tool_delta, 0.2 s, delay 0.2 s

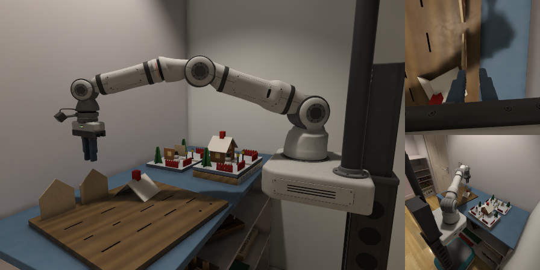R -378 221 831, 0 100 0, -86 0 51, 20. Base. Camera 387, 0 17 98, 100 0 0

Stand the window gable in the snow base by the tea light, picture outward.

R501482544500500509500
